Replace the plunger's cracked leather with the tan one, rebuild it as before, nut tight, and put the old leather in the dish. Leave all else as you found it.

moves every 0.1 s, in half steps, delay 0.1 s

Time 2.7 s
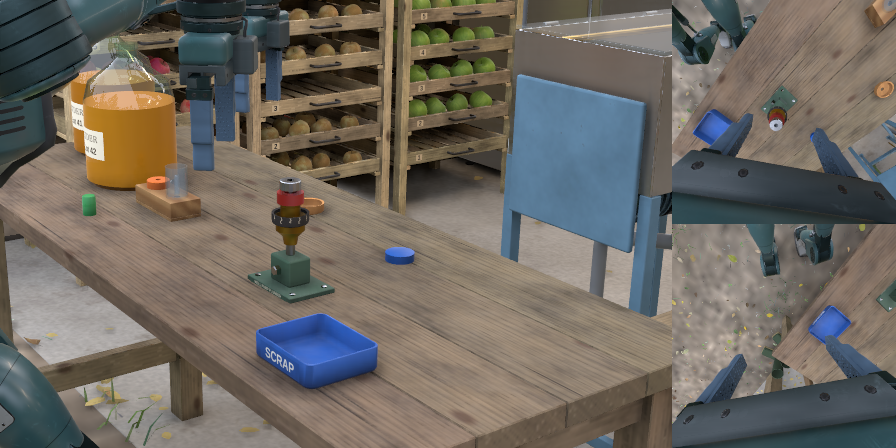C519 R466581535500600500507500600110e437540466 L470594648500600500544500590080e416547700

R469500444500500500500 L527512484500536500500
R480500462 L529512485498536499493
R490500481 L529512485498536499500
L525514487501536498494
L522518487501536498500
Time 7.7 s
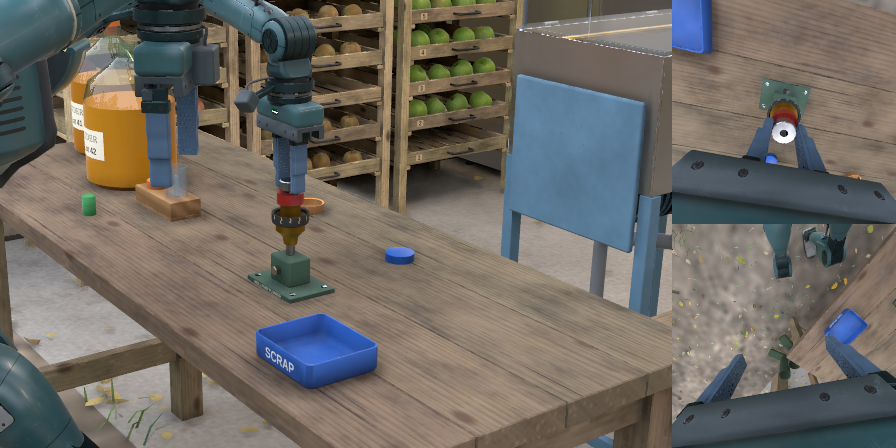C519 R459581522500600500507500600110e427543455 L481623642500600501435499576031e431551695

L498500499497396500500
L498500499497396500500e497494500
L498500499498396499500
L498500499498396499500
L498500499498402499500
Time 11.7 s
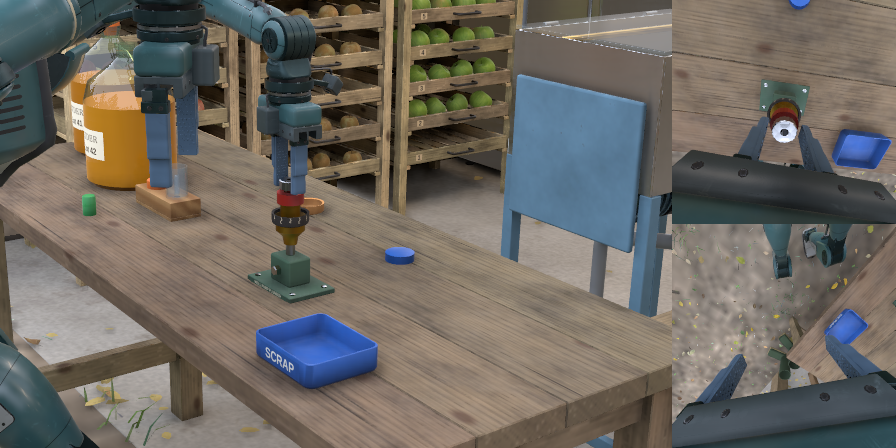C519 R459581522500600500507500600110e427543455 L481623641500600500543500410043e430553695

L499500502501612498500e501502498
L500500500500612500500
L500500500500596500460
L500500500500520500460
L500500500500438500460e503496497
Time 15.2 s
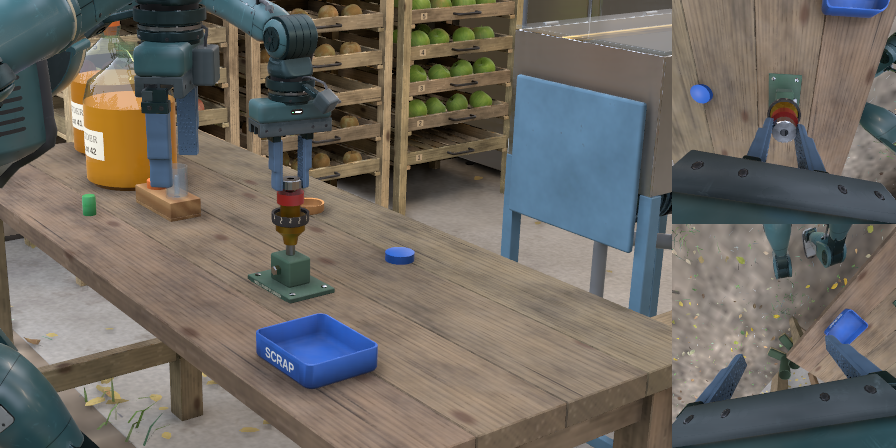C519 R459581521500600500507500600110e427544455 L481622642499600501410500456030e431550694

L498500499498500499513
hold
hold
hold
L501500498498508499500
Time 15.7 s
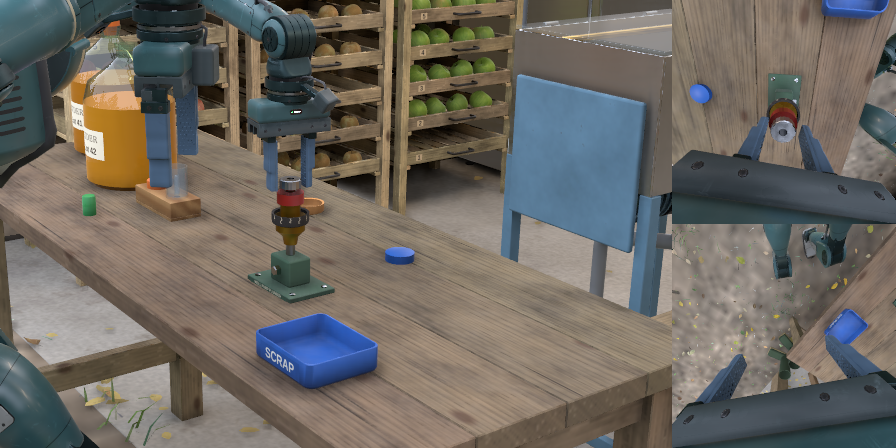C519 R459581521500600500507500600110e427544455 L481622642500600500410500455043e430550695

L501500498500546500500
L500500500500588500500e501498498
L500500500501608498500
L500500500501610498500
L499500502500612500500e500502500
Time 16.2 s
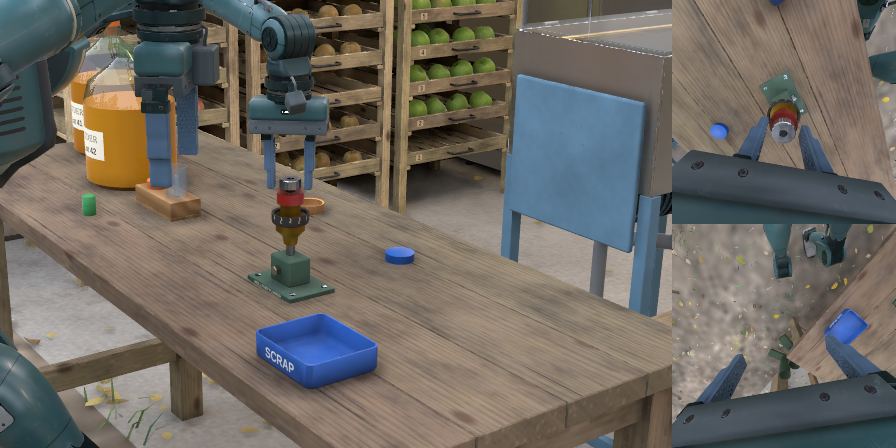C519 R459581521500600500507500600110e427543455 L481622641500600500401500517043e430550695

L502500501500612500500
L500500500500612500500
L500500500501610498500e500500500
L500500500501612498500
L501500498500612500500
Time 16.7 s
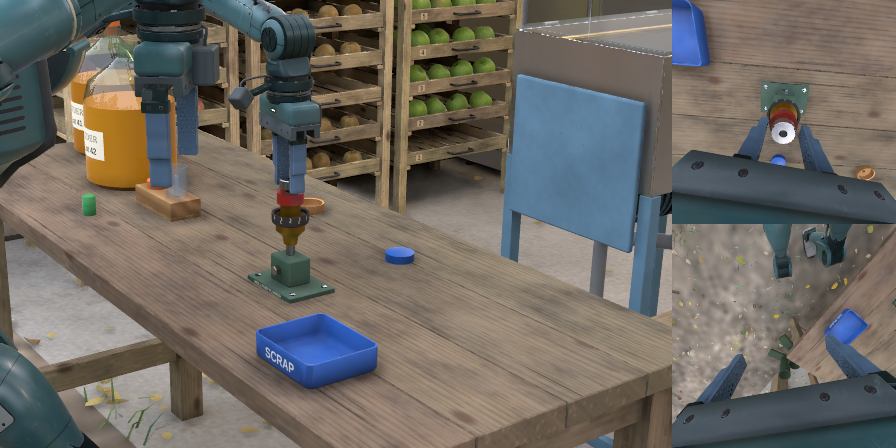C519 R459581522500600500507500600110e427543455 L481622642501600500463500593043e430551695

L500500500502612501500
L500500500500610500500e501500498
L500500500501612498500
L500500500501612498500
L500500500500612500500e500500500
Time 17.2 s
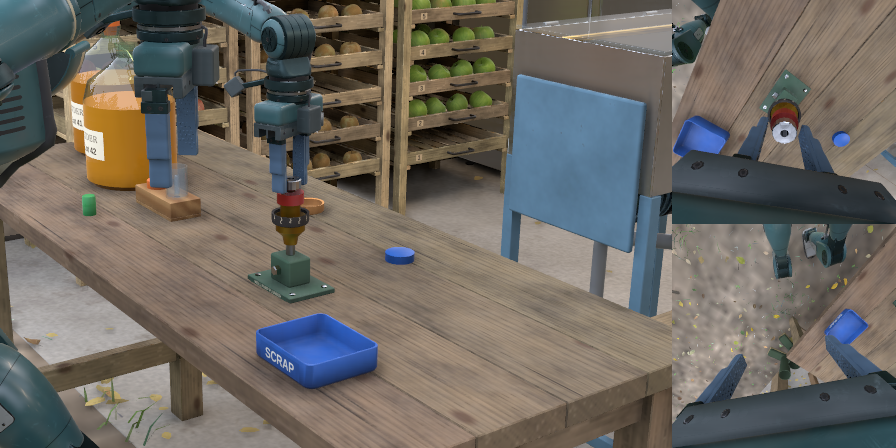C519 R459581521500600500507500600110e427543455 L481622641501600500561500580043e430552695

L500500500500610500500
L500500500501610498500
L500500500501610498500e500500500
L500500500500612500500
L500500500500612500500
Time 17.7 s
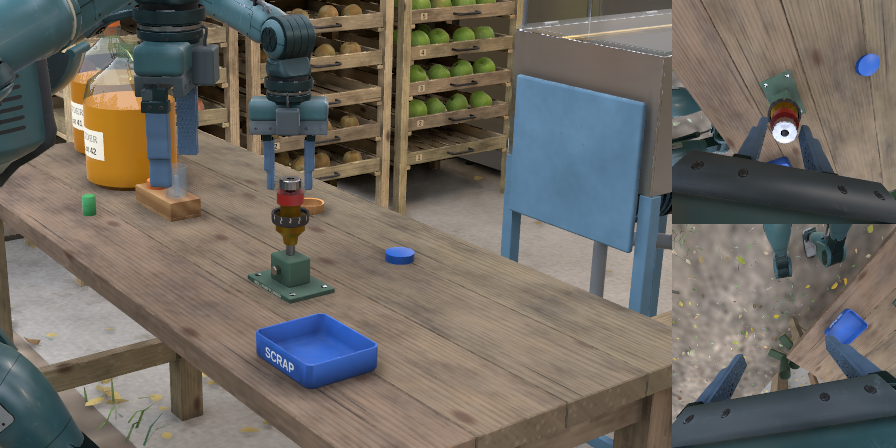C519 R459581522500600500507500600110e427543455 L481622641500600500600500490043e430552695

L499500502501612498500
L500500500501612498500e500500500
L500500500501612498500
L500500500501612498500
L500500500500610500500e501498498
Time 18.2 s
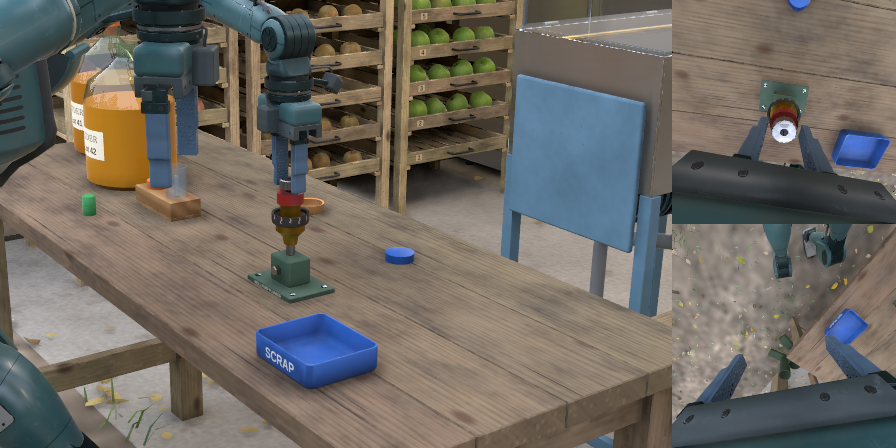C519 R459581521500600500507500600110e427543455 L481622641500600500543500410043e430553696

L500500500502610501500
L500500500501612498500
L500500500500596500460
L500500500500520500460e501498498
L500500500500438500460
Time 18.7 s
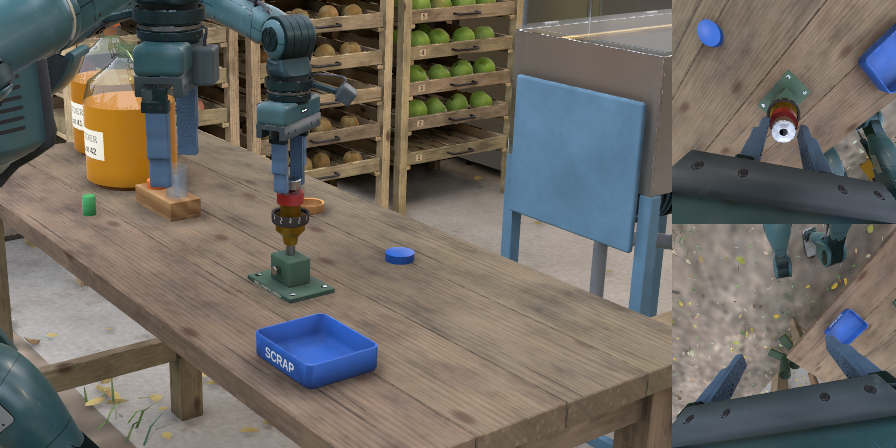C519 R459581522500600500507500600110e427543455 L481622641500600500456500410036e430554696

L498500499500398500500
L498500499500390500500e501496498
L498500499497388500500
L498500499497388500500
L498500499497388500500e497494500
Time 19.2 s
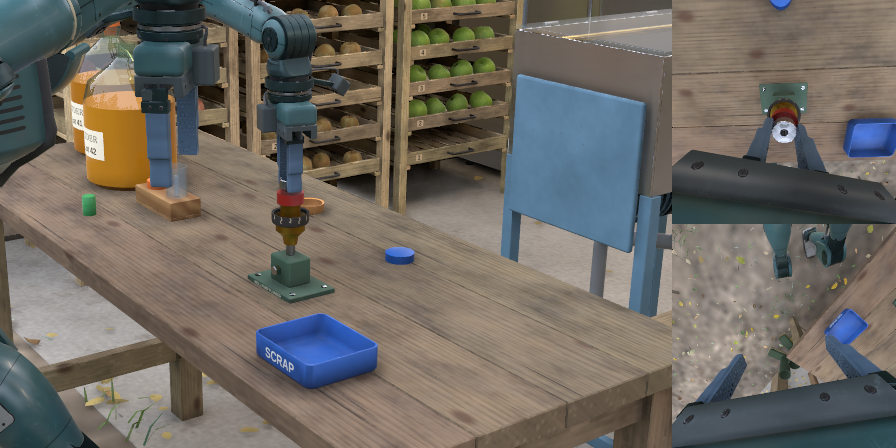C519 R459581521500600500507500600110e427543455 L481622641500600500545500411031e430553695

L500500500497388500500
L500500500500388500500
L500500500500386500500
L497500500498388499500e497496500
L497500500500388500500
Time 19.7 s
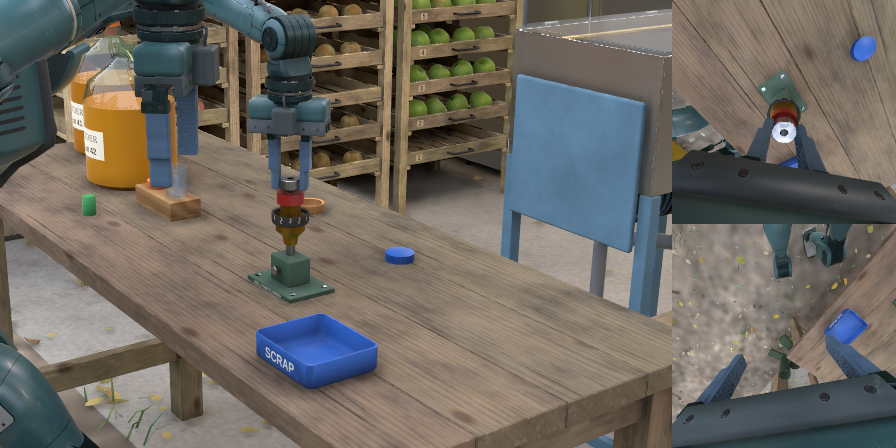C519 R459581521500600500507500600110e427543455 L481622641500600500600500493031e430553695

L497500500499388502500
L497500500499388502500
L497500500499388502500e501496498
L497500500499388502500
L497500500499388502500
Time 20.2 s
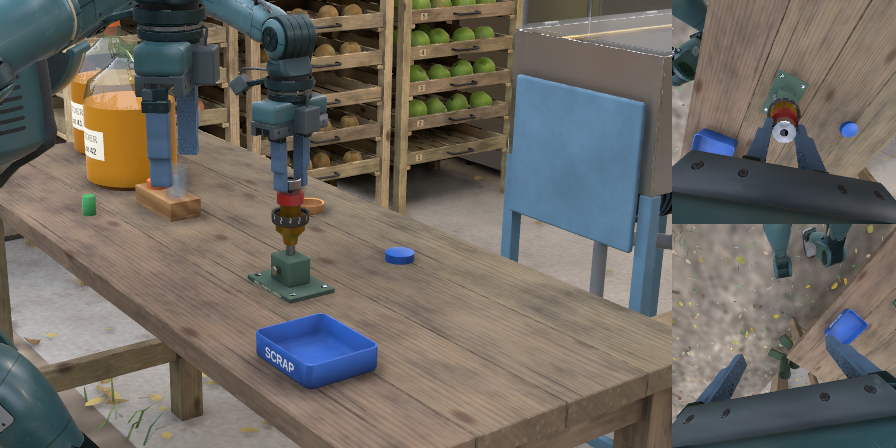C519 R459581521500600500507500600110e427543455 L481622641500600500558499582031e430552695

L497500500499390502500e497492500
L497500500497390500500
L496500499497388500500
L496500499497388500500
L496500499497388500500e498494499
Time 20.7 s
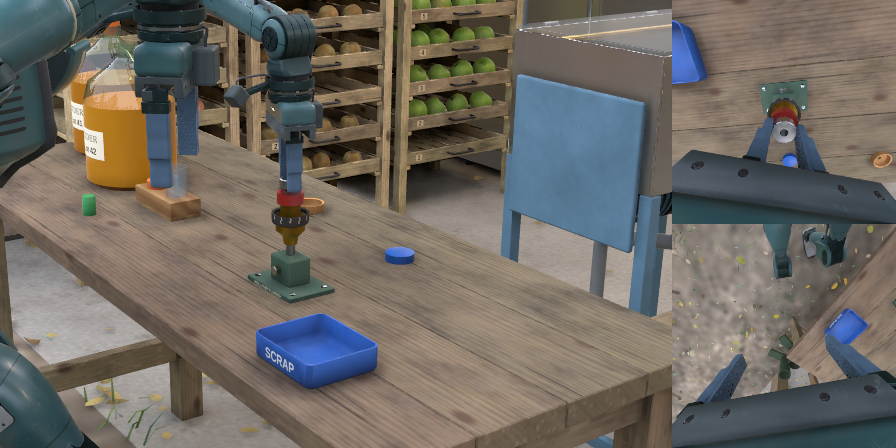C519 R459581522500600500507500600110e427543455 L481622642500600501460499592031e430551695

L497500497497388500500
L497500497497388500500
L497500497497388500500
L497500497497388500500e500498500
L497500497497388500500
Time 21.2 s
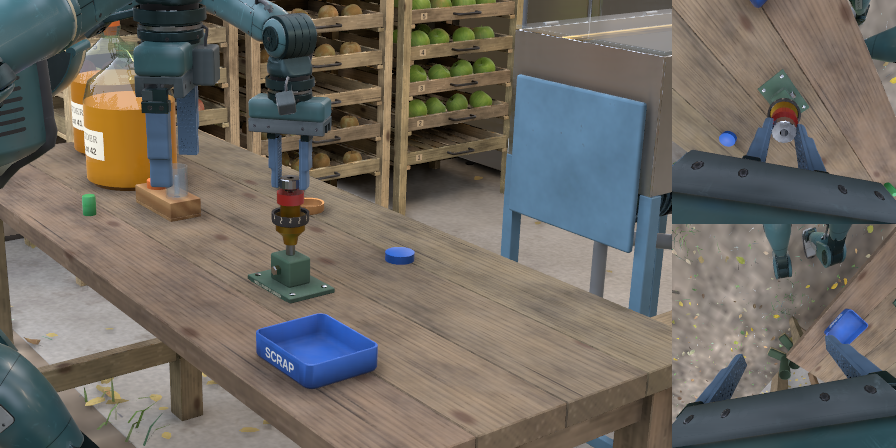C519 R459581522500600500507500600110e427544455 L481622642500600501401500513031e430550695

L497500497497396500500
L498500499498434499500
L498500499500476500500
hold
hold
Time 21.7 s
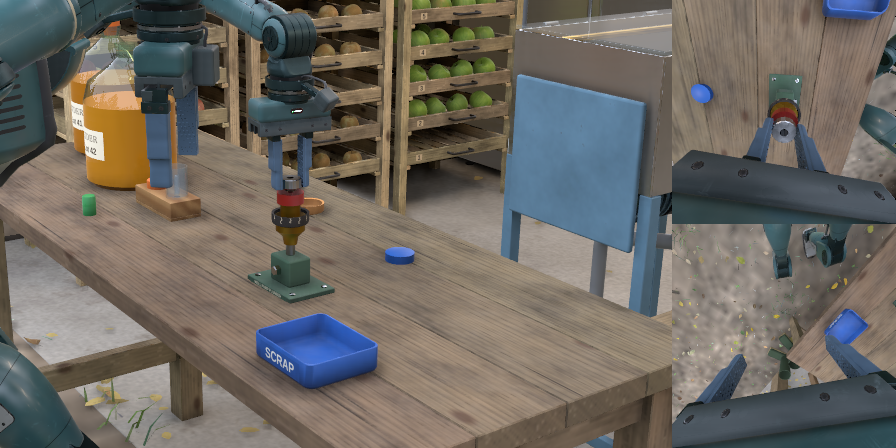C519 R459581522500600500507500600110e427543455 L481622642500600500411500455031e430550695

L498500499500500500512
hold
hold
hold
L500500500500526500500e497492500
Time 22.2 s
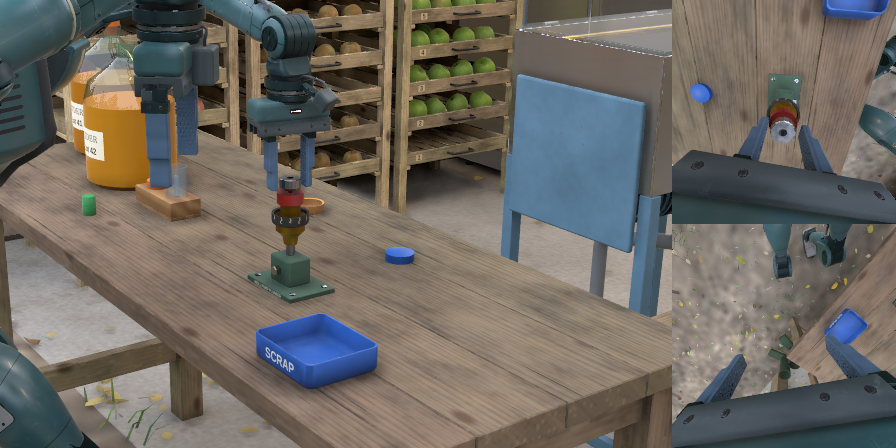C519 R459581521500600500507500600110e427543455 L481622641500600500411500455043e430550695

L500498500500568500500
L501498498500600500500
L500500500500610500500
L500502500500612500500e500500500
L500500500500612500500
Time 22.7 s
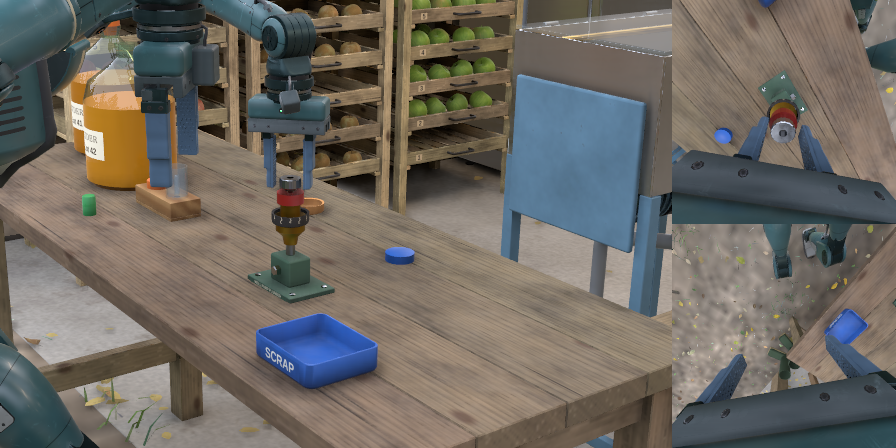C519 R459581522500600500507500600110e427543455 L481622641500600500407500536043e430551695

L500498500501612498500
L500500500501612498500e499502502
L500500500500612500500
L500500500500610500500
L500502500500612500500e500500500
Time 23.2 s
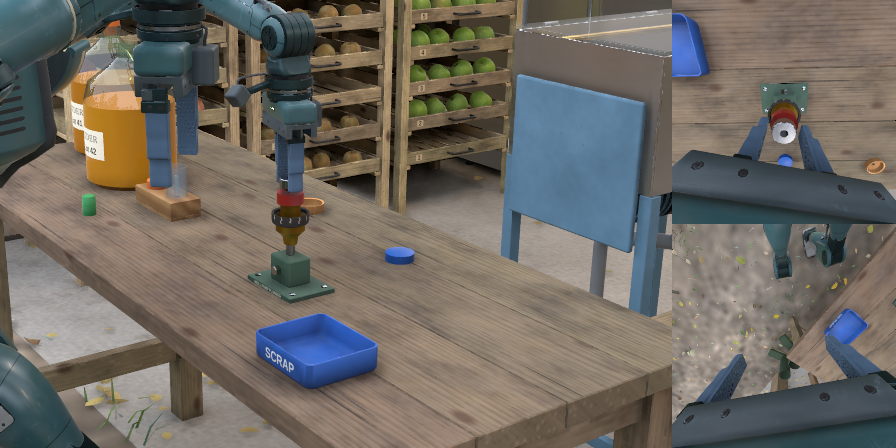C519 R459581521500600500507500600110e427543455 L481622641500600500473500596043e430551695

L500500500501612498500
L500500500501612498500
L500500500503610500500
L500500500502612501500e500496500
L500500500500612500500
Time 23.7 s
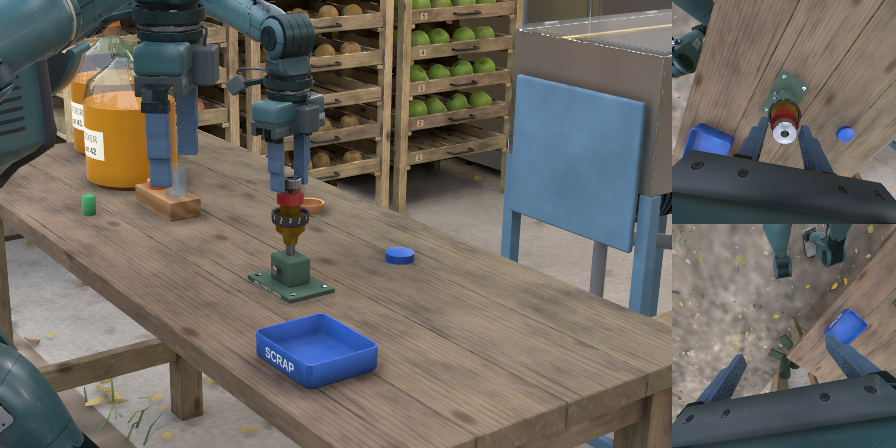C519 R459581522500600500507500600110e427543455 L481622641500600500568500574043e430552695

L500500500500612500500
L500500500501612498500
L502500501501610498500e500498500
L500500500500610500500
L500500500500612500500
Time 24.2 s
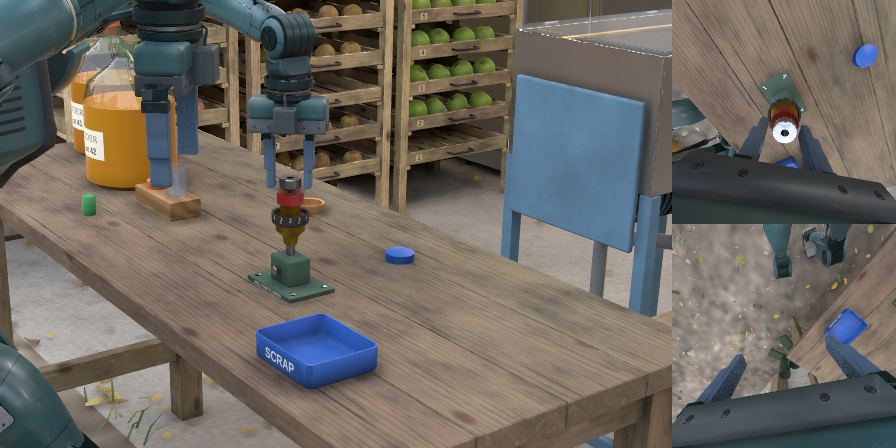C519 R459581522500600500507500600110e427543455 L481622641500600500598500480043e430553695

L500500500500612500500e500502500
L500500500501612498500
L500500500501612498500
L500500500500612500500e500500500
L500500500500610500500
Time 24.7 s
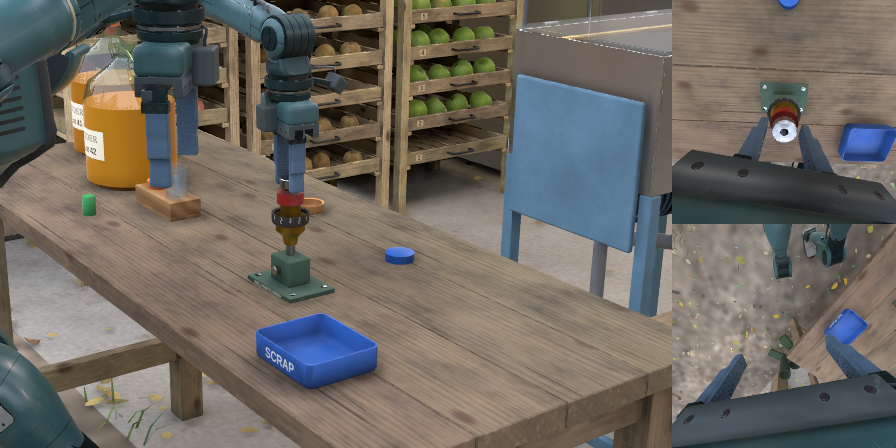C519 R459581521500600500507500600110e427543455 L481622641500600500533500406043e430553695

L500500500501612498500
L500500500501612498500e500500500
L500500500500562500460
L500500500500476500460
L500500500500412500460
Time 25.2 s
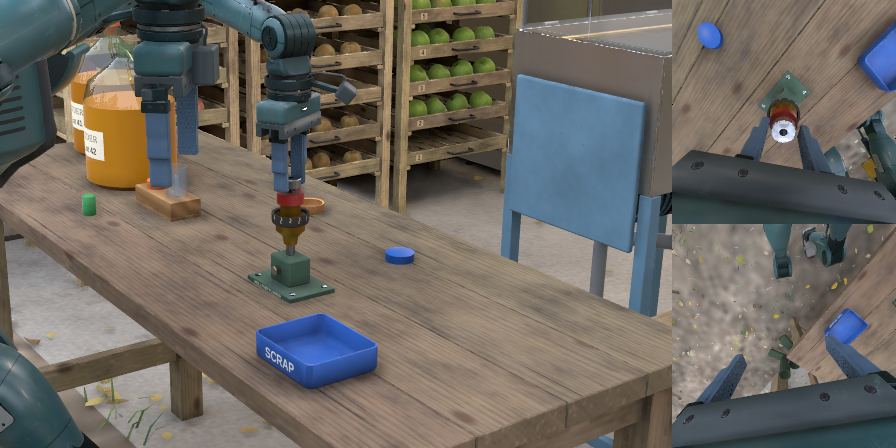C519 R459581521500600500507500600110e427543455 L481622641500600500459500409036e430553695

L498500499499390502500e500496500
L498500499499388502500
L498500499499388502500
L498500499497388500500e496496502
L498500499497388500500
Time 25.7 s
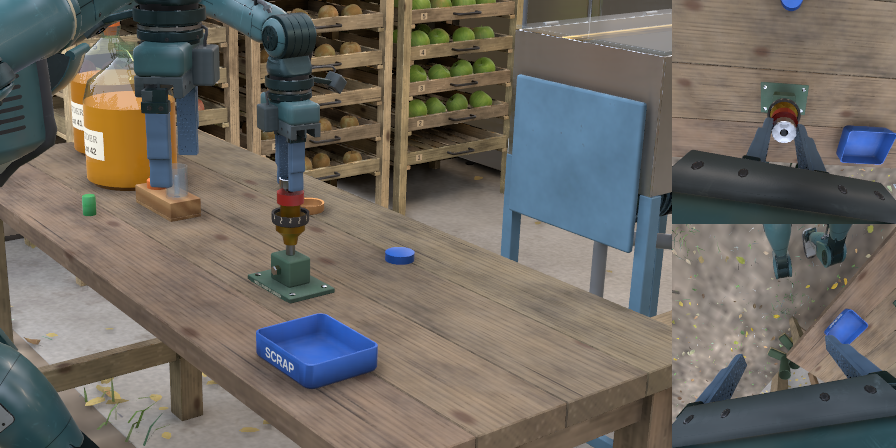C519 R459581522500600500507500600110e427543455 L481622641500600500554500416031e430553695

L498500499497388500500
L498500499497388500500
L498500499497388500500e497494500
L498500499497390500500
L498500499498388499500
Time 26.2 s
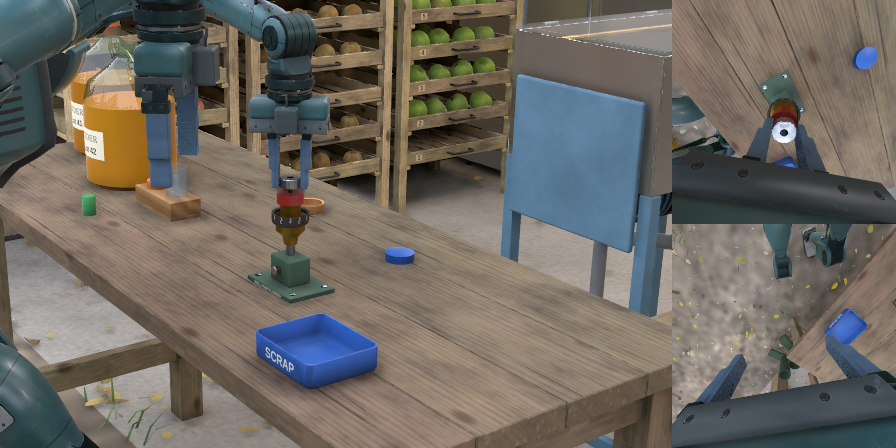C519 R459581521500600500507500600110e427544455 L481622641500600500600500503031e430552695

L497500500500388500500
L497500500500388500500e499496502
L497500500497388500500
L497500500497390500500
L497500500499388502500e498494499
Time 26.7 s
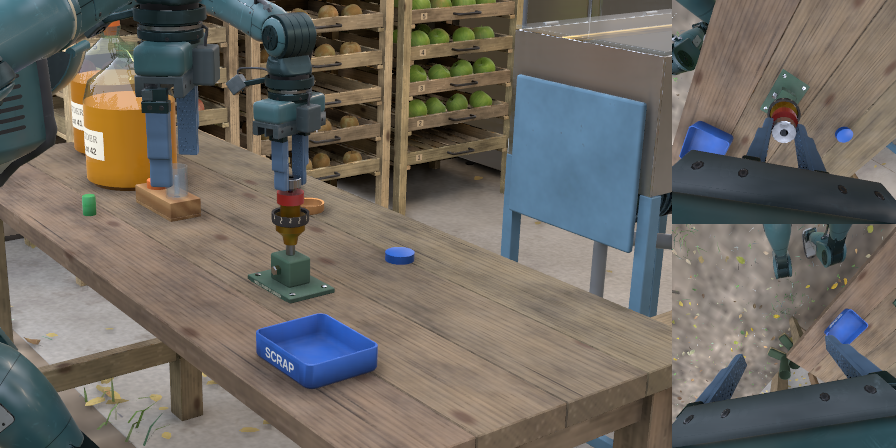C519 R459581521500600500507500600110e427543455 L481622641501600500549500587031e430552695

L497500500499388502500
L497500500499388502500
L497500500499388502500
L498500499499388502500e499494502
L498500499497390500500
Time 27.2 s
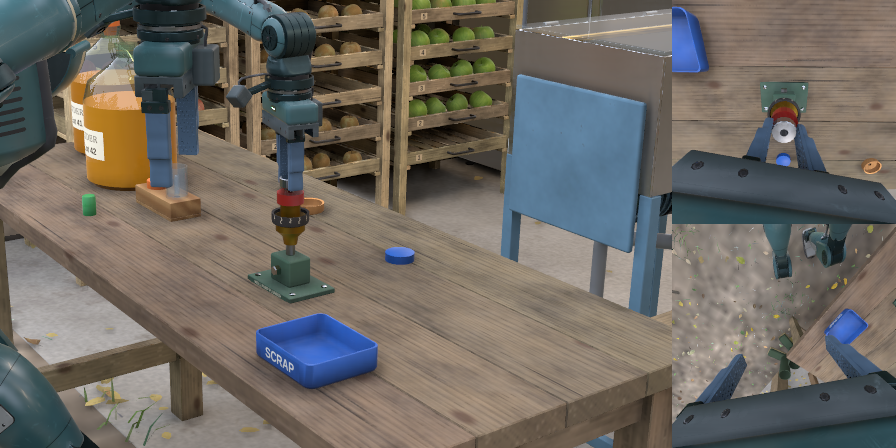C519 R459581521500600500507500600110e427544455 L481622642500600501451499587031e430551695

L497500497497388500500
L498500499497388500500e499500502
L498500499497388500500
L498500499497388500500e497494500
L498500499497388500500
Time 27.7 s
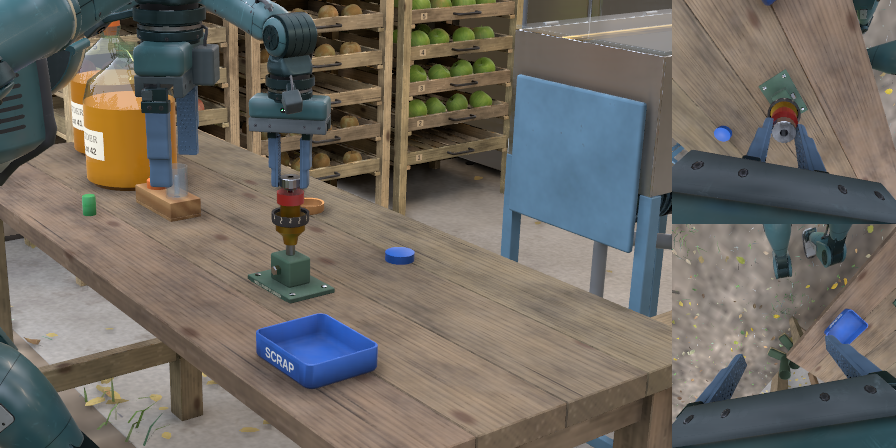C519 R459581522500600500507500600110e427543455 L481622642500600501400500504031e431550695

L498500499498414499500
L498500499498456499500
hold
hold
L498500499500502500512
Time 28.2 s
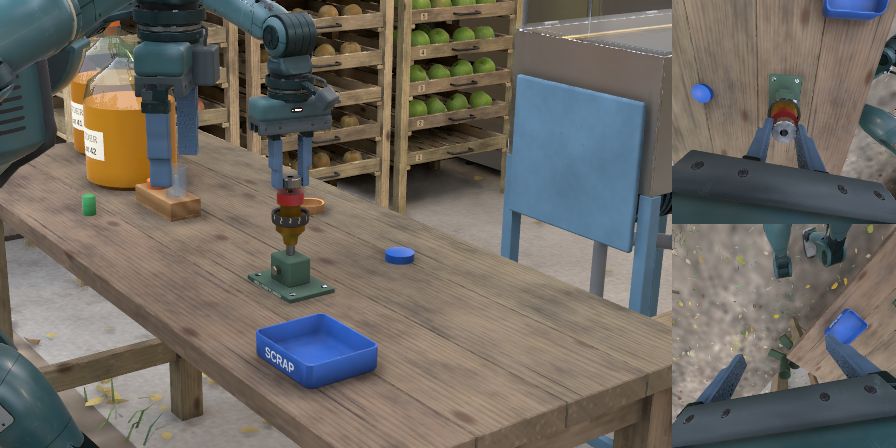C519 R459581522500600500507500600110e427543455 L481622642500600500411500455031e430550695

hold
hold
hold
L500500500500508500500
L500500500500544500500
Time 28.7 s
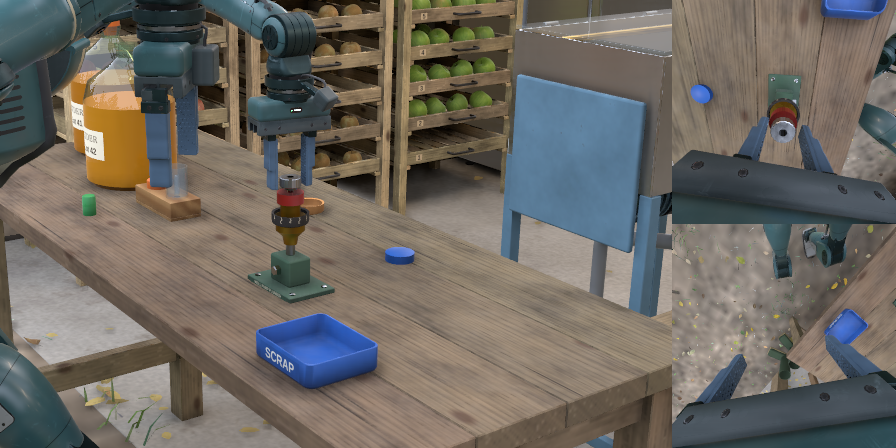C519 R459581522500600500507500600110e427543455 L481622641500600500410500456043e430550695

L500500500500586500500e499500502
L500500500500608500500
L500500500500612500500
L500500500500612500500e499500502
L502500501501612498500
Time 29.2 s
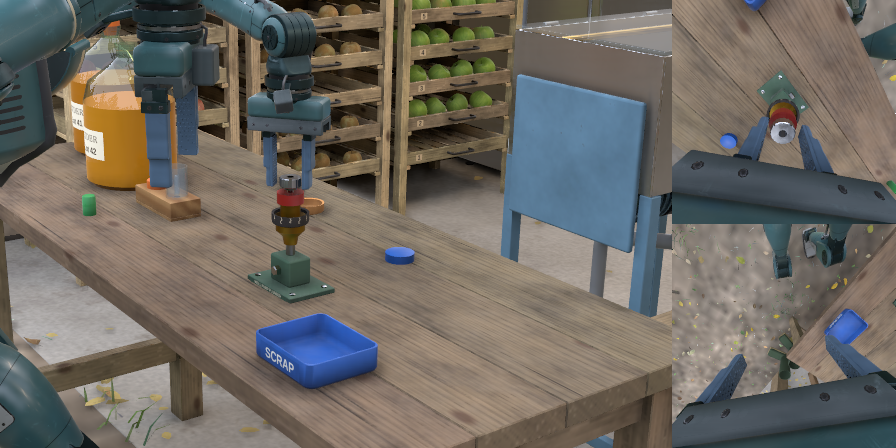C519 R459581521500600500507500600110e427543455 L481622641499600500407499536043e430551695

L500500500501612498500
L500500500500612500500e499502502
L500500500500610500500
L500500500500610500500
L500500500500612500500e501502498
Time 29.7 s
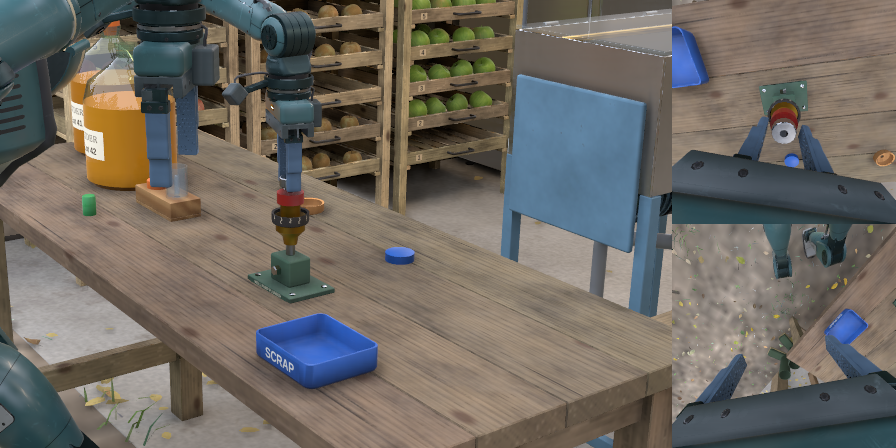C519 R459581521500600500507500600110e427543455 L481622641500600500482500598043e430551695

L500500500501612498500
L500498500501612498500
L500500500502612501500e500498500
L502500501500612500500
L500500500501610498500
